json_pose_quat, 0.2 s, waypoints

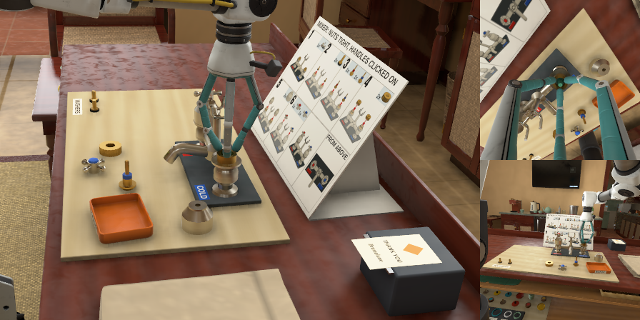R 647 -378 110, 0 0 -100, -98 -18 0, 21, tips 0 -17 200, 15 8 199, -15 9 199. Base. Camera 298 -1375 626, 31 83 -45, 94 -33 6
{"arm": {"position": [0.647, -0.378, 0.110], "rotation": [0.001, 0.767, -0.641, -0.001], "gripper": 0.021, "thumb": [0.000, -0.017, 0.200], "index": [0.015, 0.008, 0.199], "middle": [-0.015, 0.009, 0.199]}, "base": [0.000, 0.000, 0.000]}

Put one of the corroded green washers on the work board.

{"arm": {"position": [0.648, -0.378, 0.110], "gripper": 0.014, "thumb": [0.000, -0.012, 0.200], "index": [0.011, 0.006, 0.199], "middle": [-0.011, 0.007, 0.199]}}
